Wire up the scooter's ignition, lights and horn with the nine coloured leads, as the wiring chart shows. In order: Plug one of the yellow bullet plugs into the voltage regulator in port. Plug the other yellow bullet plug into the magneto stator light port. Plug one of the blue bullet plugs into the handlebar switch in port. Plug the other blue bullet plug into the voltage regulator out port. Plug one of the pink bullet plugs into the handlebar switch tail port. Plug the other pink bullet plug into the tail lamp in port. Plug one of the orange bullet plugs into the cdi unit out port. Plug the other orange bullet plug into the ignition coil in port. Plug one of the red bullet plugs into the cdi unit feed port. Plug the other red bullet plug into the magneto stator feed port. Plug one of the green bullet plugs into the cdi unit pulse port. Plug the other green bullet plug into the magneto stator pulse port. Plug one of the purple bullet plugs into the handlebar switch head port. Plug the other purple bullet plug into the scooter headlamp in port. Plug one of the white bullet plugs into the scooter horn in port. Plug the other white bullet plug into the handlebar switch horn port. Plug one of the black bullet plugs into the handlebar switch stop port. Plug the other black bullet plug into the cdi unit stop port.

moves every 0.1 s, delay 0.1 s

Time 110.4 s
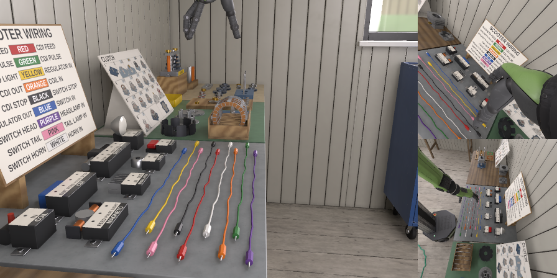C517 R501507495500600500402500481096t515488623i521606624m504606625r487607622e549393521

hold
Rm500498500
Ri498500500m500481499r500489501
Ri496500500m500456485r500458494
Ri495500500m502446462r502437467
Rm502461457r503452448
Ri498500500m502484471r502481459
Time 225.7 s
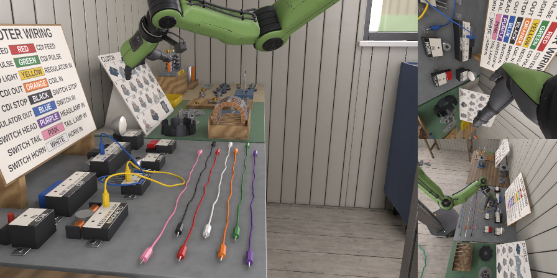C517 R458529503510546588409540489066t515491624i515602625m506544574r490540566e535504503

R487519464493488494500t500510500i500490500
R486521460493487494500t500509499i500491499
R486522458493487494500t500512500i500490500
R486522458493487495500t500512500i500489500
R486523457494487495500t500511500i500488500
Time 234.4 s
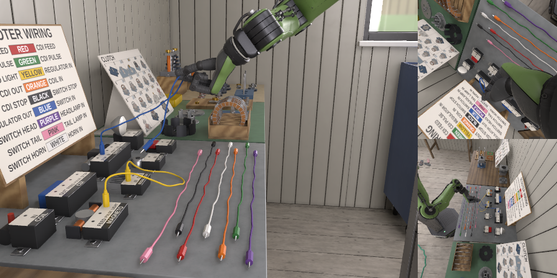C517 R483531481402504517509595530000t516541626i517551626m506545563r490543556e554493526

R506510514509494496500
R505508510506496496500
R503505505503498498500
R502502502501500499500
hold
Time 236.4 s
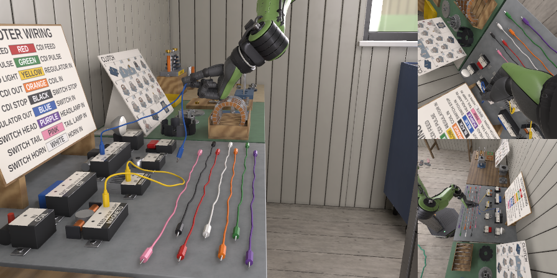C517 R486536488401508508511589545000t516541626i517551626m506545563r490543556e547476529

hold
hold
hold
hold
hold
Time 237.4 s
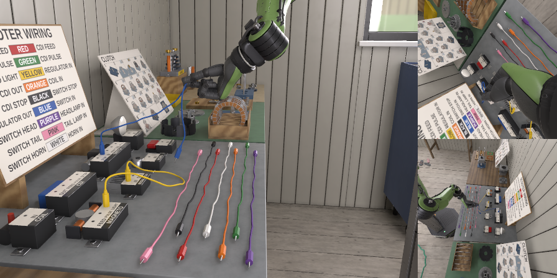C517 R486536488401508508511589545000t516541626i517551626m506545563r490543556e547476529

R500504495499498499500
R500509491497497497500
R500513491497497496500
R500514494498498496500
R499513504500499497500
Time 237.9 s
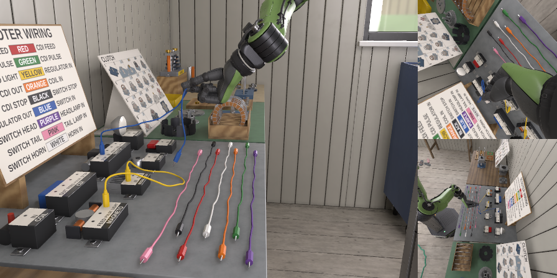C517 R486539485401512504513590543000t516541626i517551626m506545563r490543556e552482530

R499510514503500498500
R499509520504500499500
R500509521503501499500
R500511521502501499500
R500513520502500498500
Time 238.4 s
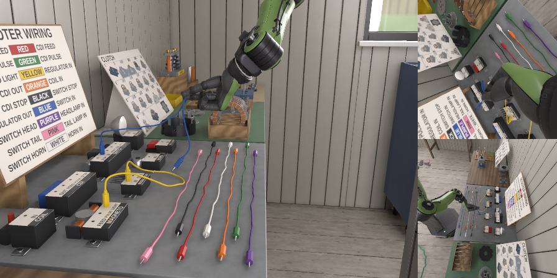C517 R485545492401515504515587546000t516541626i517551626m506545563r490543556e550478530

R501515519502500497500
R501516517501500497500
R501517517500499496500
R501517517500499496500
R501517516500499496500
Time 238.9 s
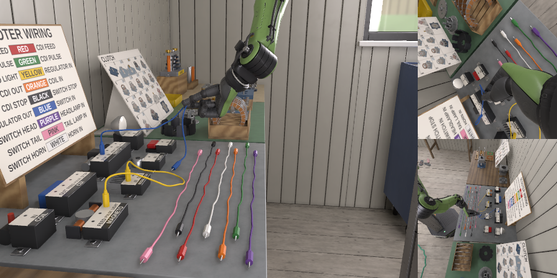C517 R485553502402520504519586548000t516541626i517551626m506545563r490543556e546471530

R501518516499498496500
R501519515499497495500
R502519514498497495500
R502520513497497495500
R501520512497497496500
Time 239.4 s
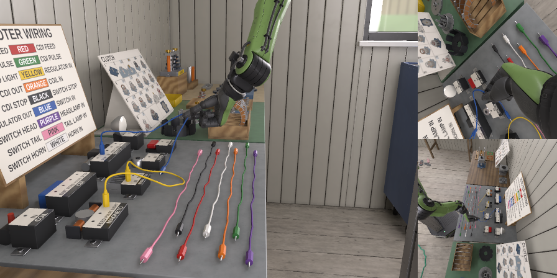C517 R485563510404528500524585547000t516541626i517551626m506545563r490543556e549473531

R501520512497497496500
R501518512497496497500
R501515510498497498500
R501511507499498499500i503481492
R501506504499499499500t501514495i502488495m500500502r500499502
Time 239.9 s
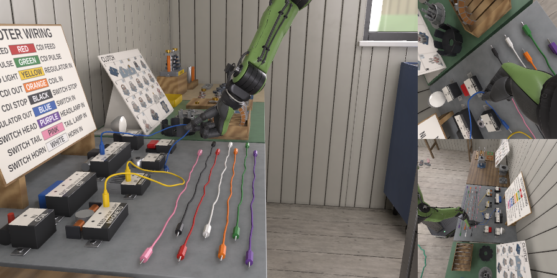C517 R485573516406533493527586544000t516541626i517551626m506545563r490543556e557479533

Rt500499498i499505500m500500506r500498506
Rt499488499i498512500m500499510r500497507
R500500499t499486499i497513499m500499508r500498507
Rm500499504r500500505
Ri499504500m500500502
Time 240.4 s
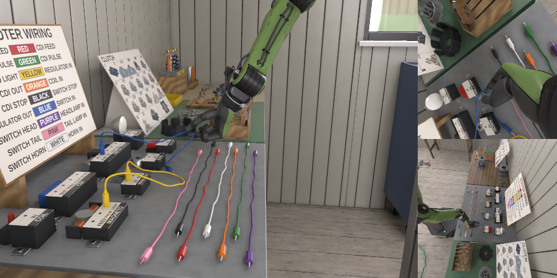C517 R485574516406534492527586544004t515533624i515561625m506544573r490539563e558481533

Rt500499500
R501500500
R506500500501500499500i500499500
R512501500501501498500
R517500500501502497500
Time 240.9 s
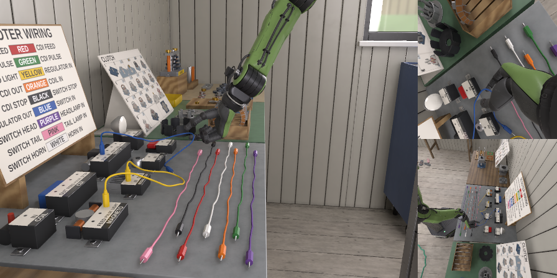C517 R486575517406534492528585544011t515529624i515565625m506544574r490540566e558480533

R520496499502503497500
R522488497505506499500
R522480495507508501500
R518473493507510505500
R513471492507511508500
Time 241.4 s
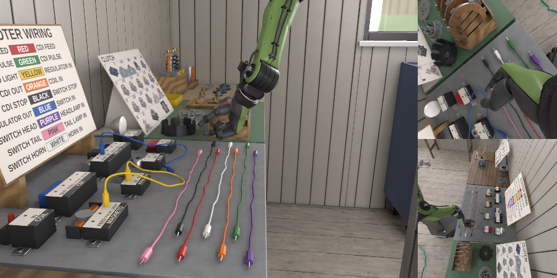C517 R496570516407537502534582547010t515529624i515565625m506544574r490540566e553473533

R508480495504507506500
hold
hold
hold
R498500497497503502500
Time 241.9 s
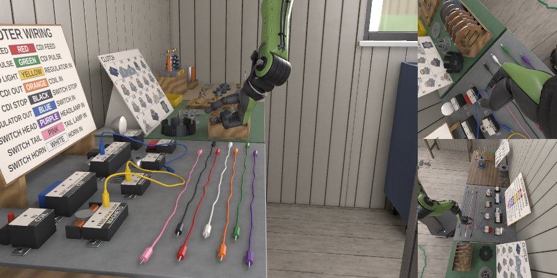C517 R500562514406530514533581549010t515529624i515565625m506544574r490540566e549470531

R496501495493506504500
R495501493489508506500
R494501492487509507500
R493501491487510507500
R492501491486511507500
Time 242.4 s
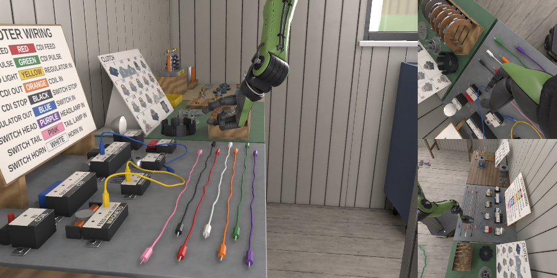C517 R498562512405525520531589533010t515529624i515565625m506544574r490540566e552473532

R493501491486511507500
R493501491486510507500
R493502490486510506500
R493501490486510506500
R493501490485511506500
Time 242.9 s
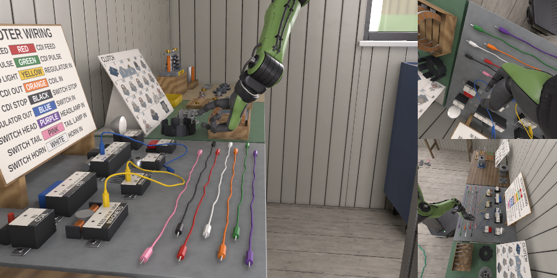C517 R494563508408520533522597503010t515529624i515565625m506544574r490540566e556479533

R493501491485511506500
R493502491486511506500
R493502491486511506500
R493502491486511506500
R493502491486511505500
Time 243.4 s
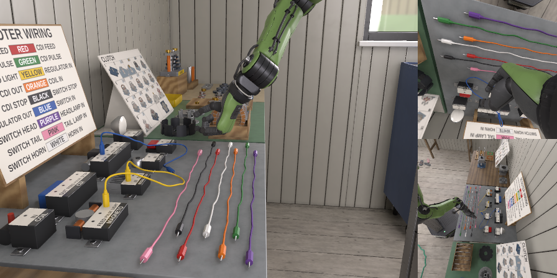C517 R491564503414521547509596473010t515529624i515565625m506544574r490540566e558484532

R493502490486511505500
R493502490485511505500
R493502491485511505500
R493503491486511505500
R493503491486511504500
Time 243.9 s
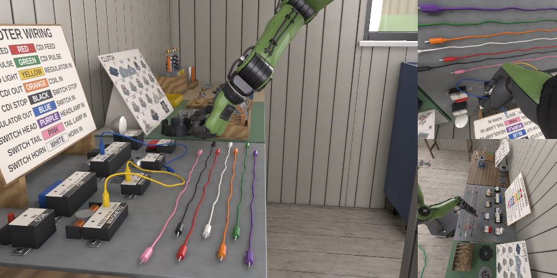C517 R488565499423528557492585448010t515529624i515565625m506544574r490540566e560489531

R493502491486511504500
R493502490486511504500
R493503490485511504500
R494503491485512504500
R493503491486512504500
